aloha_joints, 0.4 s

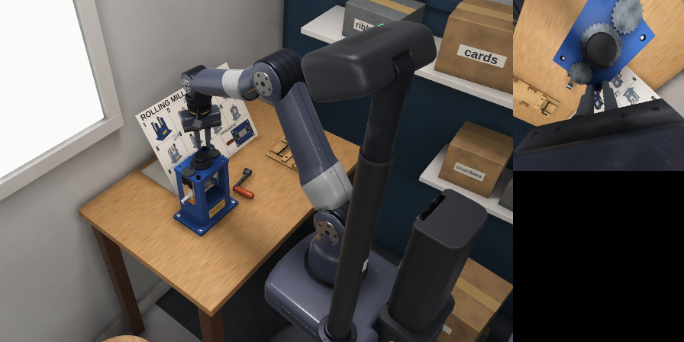R joints 2 42 69 0 69 26, 584 -16 231, 0 0 -100, 47 88 0, 18. Torso joints 540. Base. Camera -315 681 1171, 51 -52 -68, -72 -69 0
[0.032, 0.736, 1.208, 0.001, 1.199, 0.454, 0.16, 0.540, 0.000, 0.000, 0.000]

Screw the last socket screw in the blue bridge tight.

[0.030, 0.738, 1.207, -0.004, 1.198, -0.394, 0.16, 0.540, 0.000, 0.000, 0.000]
